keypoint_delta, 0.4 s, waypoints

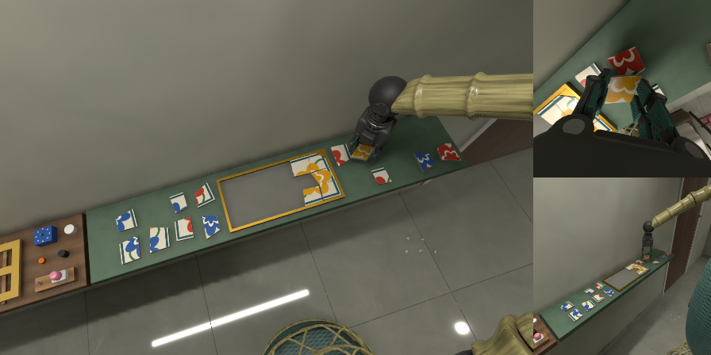R 250 793 445, 1 100 0, 81 -1 -59, 43. Base. Camera 856, -3 91 41, 100 4 0

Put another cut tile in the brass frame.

R400501452521499514473500486 B500500500
